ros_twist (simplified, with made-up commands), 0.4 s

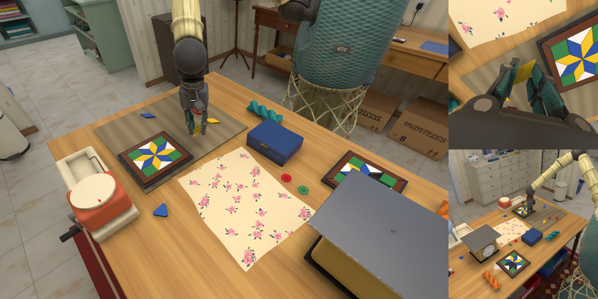R 697 -379 108, 0 -1 -100, 39 -92 1, 26. Base. Camera 1185 -66 577, -64 -29 -71, -40 92 -1

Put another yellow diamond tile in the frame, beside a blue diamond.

twist: {linear: {x: -0.021, y: 0.264, z: 0.002}, angular: {x: 0.02, y: -0.01, z: 0.35}}
gripper: {position: 0.021}
cmd_vel: {linear: {x: 0.000, y: 0.000}, angular: {z: 0.000}}
